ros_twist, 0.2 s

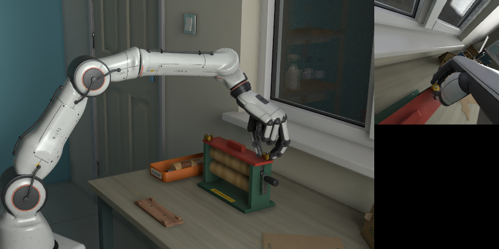R 628 -436 943, 1 -1 -100, 15 -99 1, 16, tips 11 47 175, 34 82 177, 9 88 178, -15 60 79, -31 59 72. Base. Camera -839 -1187 1485, 78 56 -27, 58 -81 1

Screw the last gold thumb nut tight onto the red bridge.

twist: {linear: {x: 0.000, y: 0.000, z: 0.000}, angular: {x: 0.00, y: 0.00, z: 0.00}}
gripper: {position: 0.001}
thumb: {thumb_x: -0.060, thumb_y: -0.108, thumb_z: 0.050}
index: {index_x: 0.015, index_y: 0.047, index_z: 0.019}
middle: {middle_x: 0.007, middle_y: 0.054, middle_z: 0.024}
ring: {ring_x: 0.000, ring_y: 0.000, ring_z: 0.000}
little: {little_x: 0.000, little_y: 0.000, little_z: 0.000}
cmd_vel: {linear: {x: 0.000, y: 0.000}, angular: {z: 0.00}}
